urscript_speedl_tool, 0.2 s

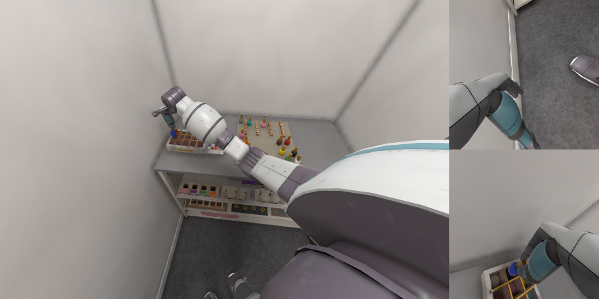R -306 555 669, -2 100 2, -61 -3 79, 3, tips 21 40 153, 24 70 155, 9 56 79. L -334 1269 -233, 4 84 -54, 37 -51 -78, 119, tips 22 14 152, 30 -130 154, 6 -130 154. Base. Head -32 49. Camera 1541, 0 75 66, 100 0 0

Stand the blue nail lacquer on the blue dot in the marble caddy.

speedl(in_tool([-0.003, -0.003, 0.088, 0.03, -0.04, 0.00]), a=5) # right
rq_move(255) # right
set_thumb([0.000, 0.000, 0.000]) # right
set_index([0.000, 0.000, 0.000]) # right
set_middle([0.000, 0.000, 0.000]) # right
speedl(in_tool([0.000, 0.000, 0.000, 0.00, 0.00, 0.00]), a=5) # left
rq_move(0) # left
set_thumb([0.000, 0.000, 0.000]) # left
set_index([0.000, 0.000, 0.000]) # left
set_middle([0.000, 0.000, 0.000]) # left
set_base([0.000, 0.000, 0.00])
set_head([0.00, 0.00])
